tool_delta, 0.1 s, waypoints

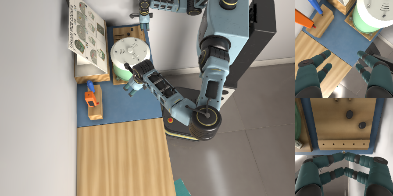R 0 1113 1051, 0 100 0, -13 0 99, 0, tips 19 -7 109, 19 8 110, -19 6 108, -19 -6 108. L -39 917 494, -18 97 18, 72 0 69, 62, tips 19 39 131, 19 -39 131, -19 -39 131, -19 39 131. Base. Camera 1971, 2 90 43, 100 -2 0

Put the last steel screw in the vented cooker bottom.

R500500465t500504497i500495496m500497498r500503498 L509499467500499500500t500500500i500500500m500499500r500501500 B500500500
